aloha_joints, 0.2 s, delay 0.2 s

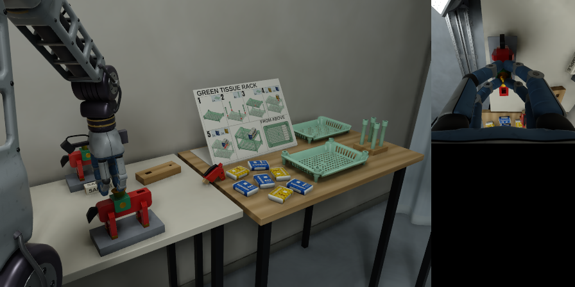R joints -9 4 129 0 46 -40, 682 56 154, 1 0 -100, 66 75 1, 0, tips 19 -6 147, 18 7 148, -18 9 146, -18 -10 146. Torso joints 311. Camera 62 -359 554, 90 23 -38, 24 -97 0
[-0.150, 0.071, 2.250, 0.000, 0.809, -0.698, 0.00, 0.019, -0.006, 0.147, 0.018, 0.007, 0.148, -0.018, 0.009, 0.146, -0.018, -0.010, 0.146, 0.311]

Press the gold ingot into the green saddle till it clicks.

[-0.147, 0.106, 2.270, 0.006, 0.763, -0.705, 0.00, 0.019, -0.002, 0.145, 0.018, 0.002, 0.144, -0.018, 0.004, 0.145, -0.018, -0.004, 0.145, 0.311]
